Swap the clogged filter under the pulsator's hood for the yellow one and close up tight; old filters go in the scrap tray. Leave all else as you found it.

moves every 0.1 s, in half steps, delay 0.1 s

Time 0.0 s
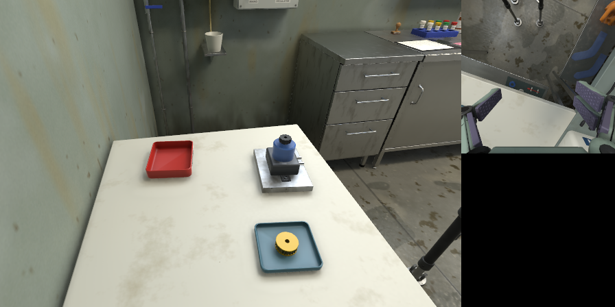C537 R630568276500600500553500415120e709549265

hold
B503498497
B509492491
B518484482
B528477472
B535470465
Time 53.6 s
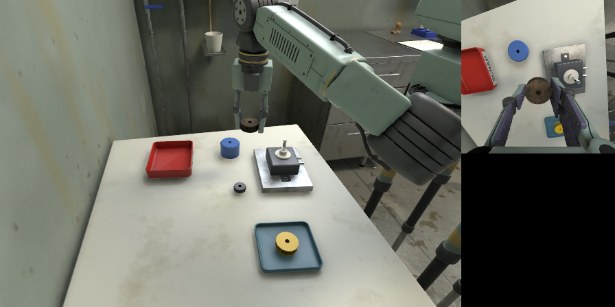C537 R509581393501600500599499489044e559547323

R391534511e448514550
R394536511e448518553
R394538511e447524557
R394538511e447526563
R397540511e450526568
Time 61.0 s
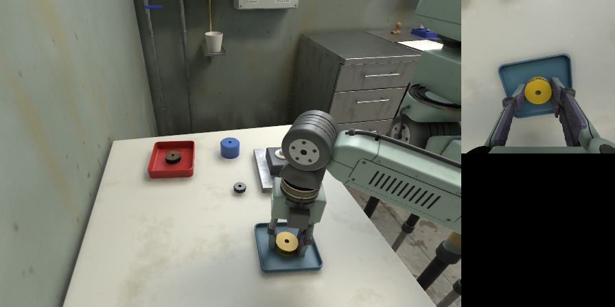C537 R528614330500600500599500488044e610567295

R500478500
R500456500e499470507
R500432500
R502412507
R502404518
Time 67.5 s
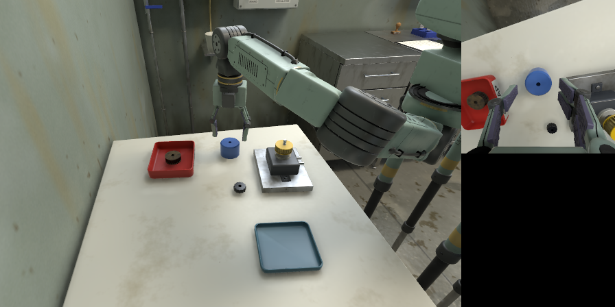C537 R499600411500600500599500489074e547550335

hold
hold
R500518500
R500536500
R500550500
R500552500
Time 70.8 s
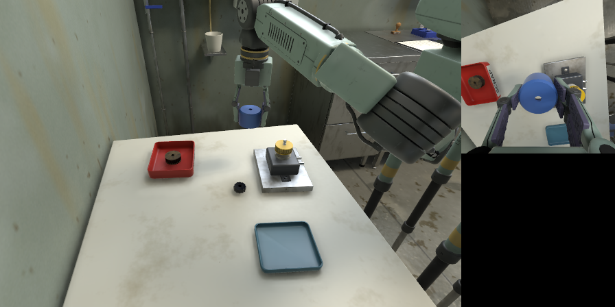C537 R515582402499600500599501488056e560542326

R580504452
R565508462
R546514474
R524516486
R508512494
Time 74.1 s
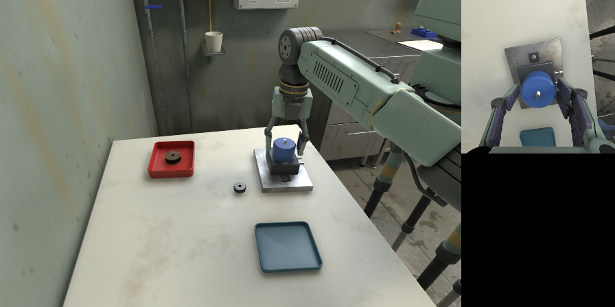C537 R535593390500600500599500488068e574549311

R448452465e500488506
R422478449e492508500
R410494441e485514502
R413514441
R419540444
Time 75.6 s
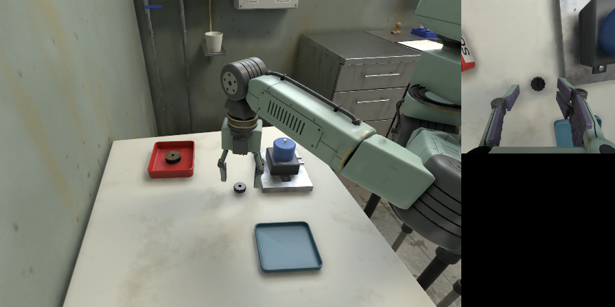C537 R506607371500600500599500488068e569562309

R500520500500500500477
R500538500
R500538500
R500528500
R500514500
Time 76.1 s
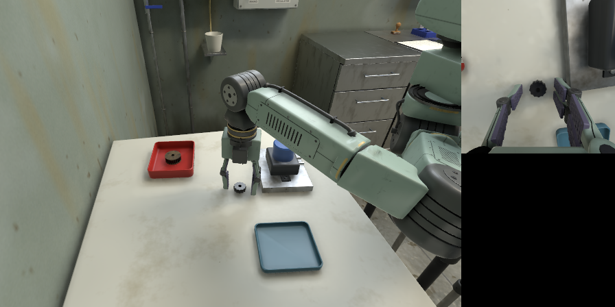C537 R506613371500600500599500488053e569565308

R500504500
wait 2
R500500500500500500460
R500500500500500500460
R500500500500500500460
R500500500500500500462
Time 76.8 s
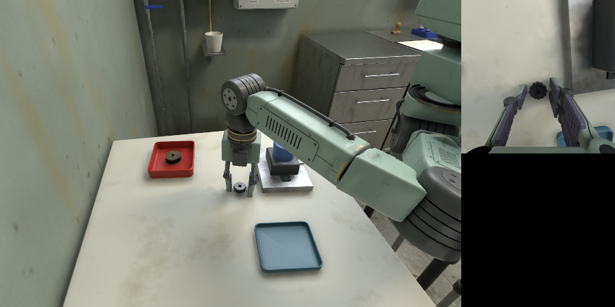C537 R506614371500600500599500488034e569566308

hold
hold
hold
hold
R500496500
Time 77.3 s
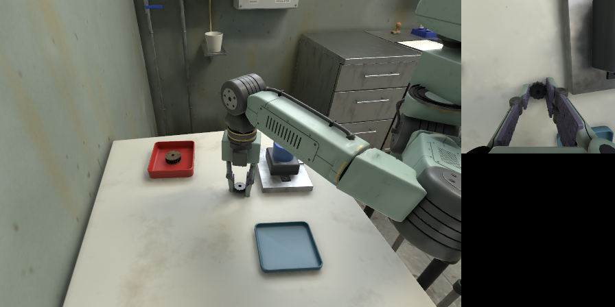C537 R506614371500600500599500488028e569566308

R500492500
R500474500
R500446500
R503420503e505456510
R506404505
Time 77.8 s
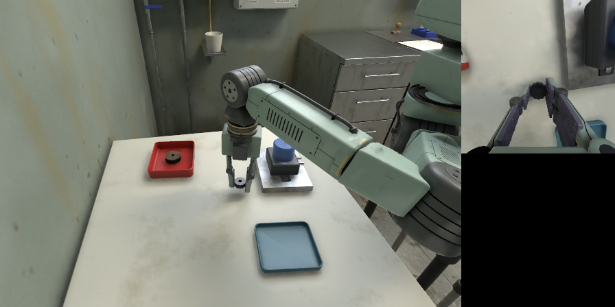C537 R506606371500600500599500488028e569561309

R520402513
R539410525
R560434539
R577464552e523466502
R586488557501500499500
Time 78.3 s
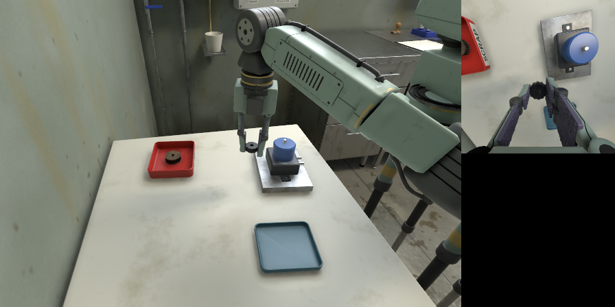C537 R516584378499600500599501488027e573549312

R586498557
R571506547
R548514531
R526518519
R510514507
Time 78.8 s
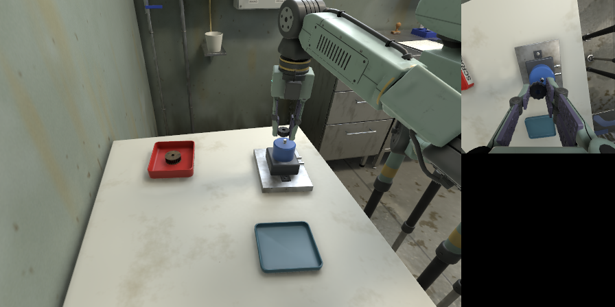C537 R533584389500600500599500488027e575546312

R503508503
hold
hold
R500504500
R500508500
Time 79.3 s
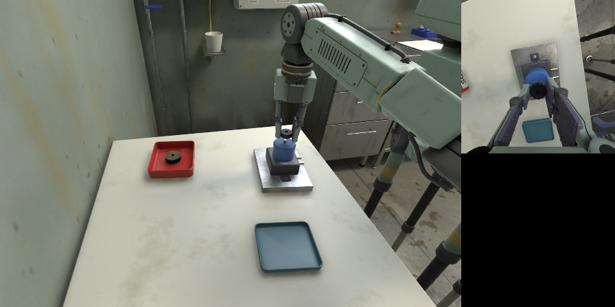C537 R535586390500600500599500488027e575547312

R499510501
R500512500
R500512500
R500512500500506500500
R500506500500544500500
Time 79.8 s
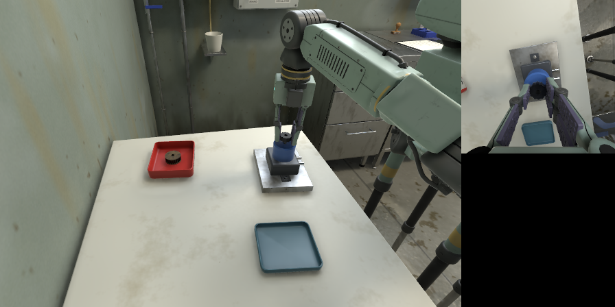C537 R534589390500600500599500487027e574548311

R500504500500588500500e472540498
R500504500500608500500e482528499
R499504501500612500500e496508499
R500504500500610500500e501500499
R500504500501614501500e499506499
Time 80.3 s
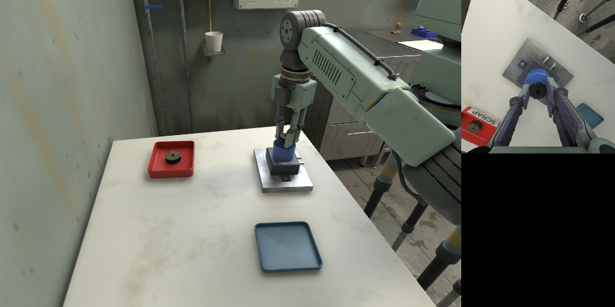C537 R534589390500600500558500418027e571554311

R500504500500614500500e497508497
R500504500500610500500e501500499
R500504500501612501500e504498498
R500504500501612501500e501504499
R500504500501612501500e499508499
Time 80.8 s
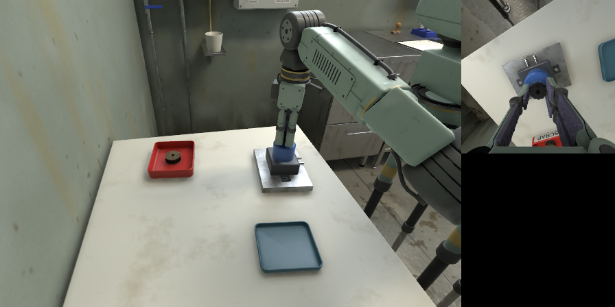C537 R534589390500600500450500413027e570554311

R500504500501614501500e501504499
R500504500501612501500e503502497
R500504500500610500500e500504497
R500504500500614500500e499506499
R500504500500612500500e503502497
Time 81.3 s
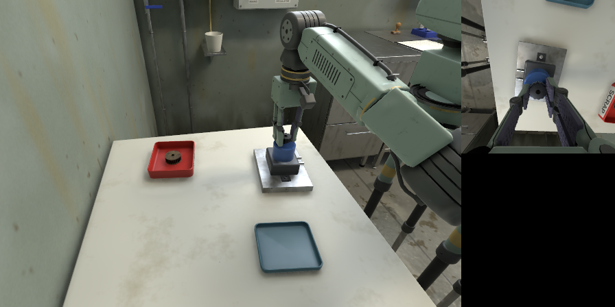C537 R534589390500600500400500499027e570554311

R499504499500612500500e503500497
R499504499500610500500e500504497
R499504499500610500500e499506499
R499504499500610500500e503502497
R499504499501612501500e504498498
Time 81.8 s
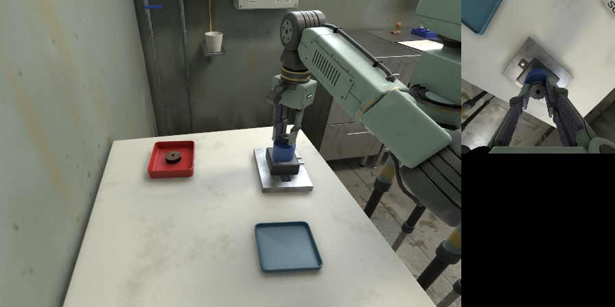C537 R535589390500600500439500579027e570554311

R499504499501614501500e501502499
R499504499500614500500e499506499
R497504500500612500500e501502499
R497504500501612501500e490518499
R497504500501604501500e493514499
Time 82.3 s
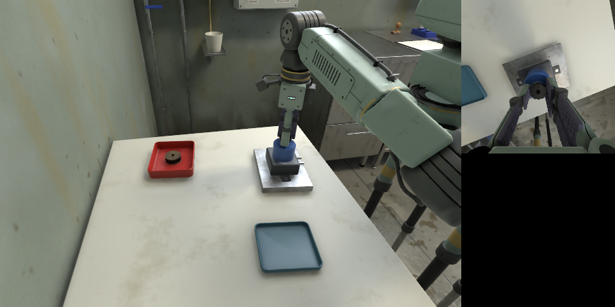C537 R535589390500600500537500593027e570554311

R499504501500568500500e500502497
R499504501501526501500
hold
hold
R499504501500500500510
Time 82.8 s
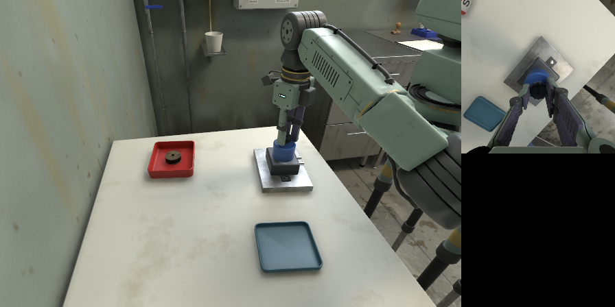C537 R535589390500600500570500571027e569555311

hold
hold
hold
R500500500501492501500
R500500500500454500500e521474498
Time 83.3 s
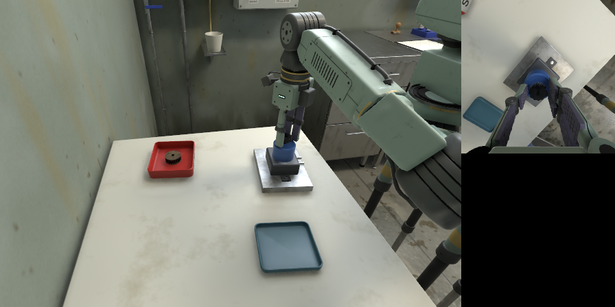C537 R534590390500600500569500573038e569555311

R500500500500414500500e537448501
R500498500500394500500
R500500500501390499500e526468502
R499500499501390499500e507494498
R499500499500388500500e501500499
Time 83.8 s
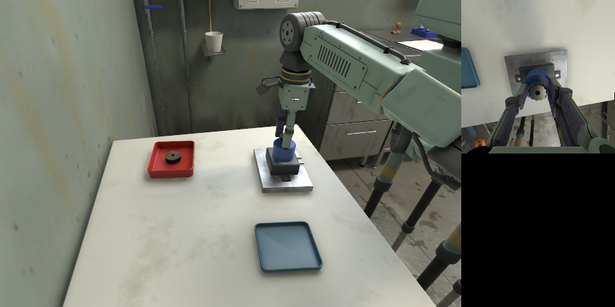C537 R534590390500600500494500600038e576546312

R500500500500388500500e503496500
R501500501500390500500e504496501
R500500500500388500500e500502500
R500500500500390500500e493510499
R500498500500390500500e494508497
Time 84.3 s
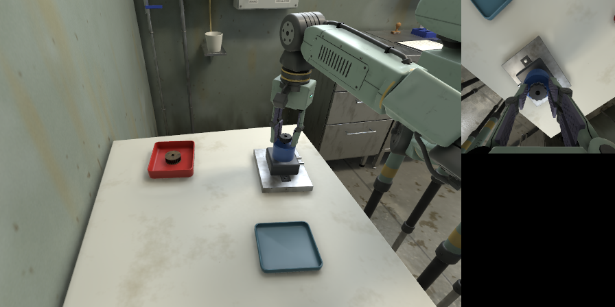C537 R534590390500600500406500535038e576546312

R500500500500392500500e500498500
R500500500500390500500e504494501
R500500500501390499500e501498501
R500500500501388499500e500500500
R500500500500388500500e503496500
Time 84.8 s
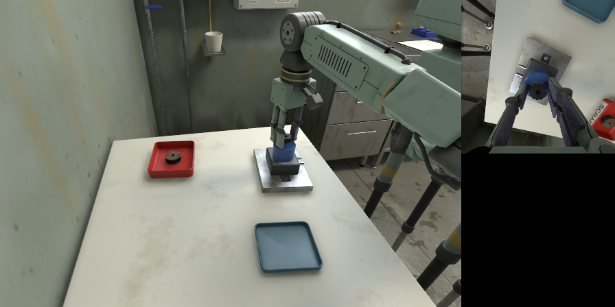C537 R534590390500600500415500447038e576546312

R500500500500388500500e500500500
R500500500500390500500e497504500
R500500500501392499500e496506499
R500500500501392499500e499504499
R500500500500388500500e503496500
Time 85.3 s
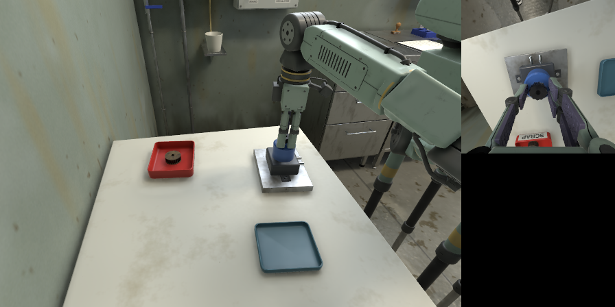C537 R534590390500600501503501400038e576546312

R500500500500390500500e504492501
R500498500500388500500e500498500
R500500500500390500500e500502500
R500500500500392500500e504496501
R500500500501396499500e503496500
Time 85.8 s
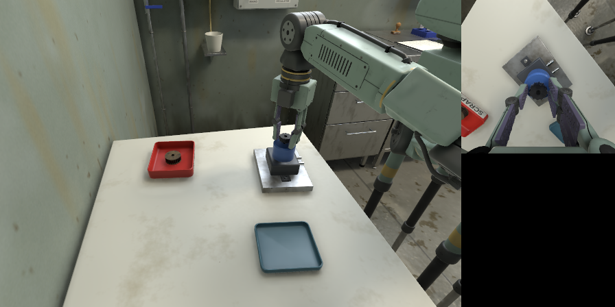C537 R534590390500600500587500451038e577545312

R500500500501436499500
R500500500500478500500
hold
R500500500
R500500500500500500462
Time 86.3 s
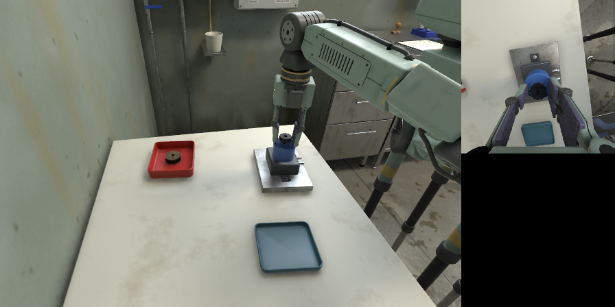C537 R534589390500600500599500489038e577544312

hold
R500500500
hold
hold
hold
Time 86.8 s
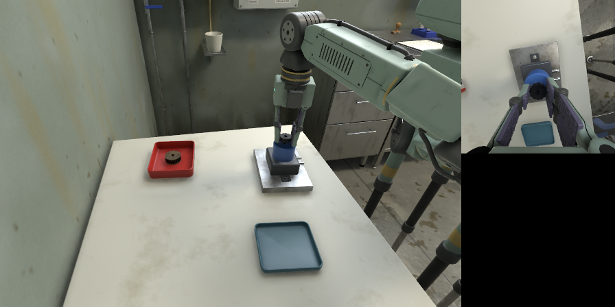C537 R535589390500600500599500489028e578544312

hold
hold
R500500500500508500500
R500500500500546500500
R500500500500588500500
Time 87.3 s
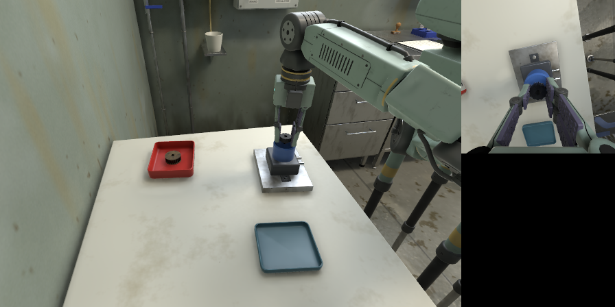C537 R535589390500600500597500474028e576547312

R500500500500606500500e459558497
R500500500500608500500e476534500
R500500500500610500500e494508500
R500500500499610501500e503496500
R500500500499610501500e500500500
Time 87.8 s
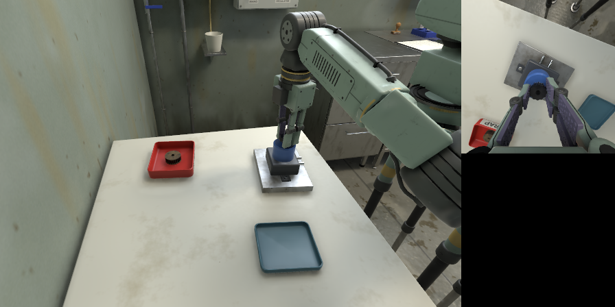C537 R535589390500600500539500408028e570554311

R500500500500612500500e497504500
R500500500500614500500e500498500
R500500500500610500500e503496500
R500500500500608500500e500500500
R500500500500610500500e497504500
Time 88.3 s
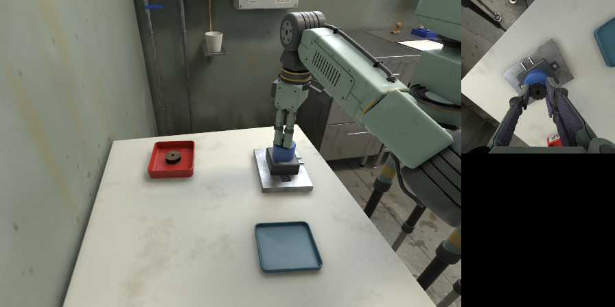C537 R535589390500600500433500425028e570554311

R500500500501612501500e501498501
R500500500501612501500e503498500
R500500500499610501500e497502500
R500500500499612501500e497502500
R500500500501610501500e503498500
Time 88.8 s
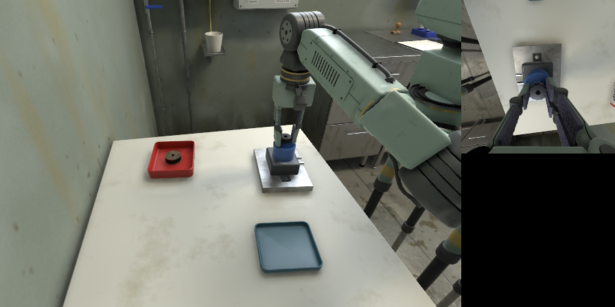C537 R534590390500600500401500510028e570555311

R500500500501610501500e504498498
R500500500501612501500e500502500
R500500500501612501500e499506499
R500498500501610501500e501502499
R500498500501610501500e504498498
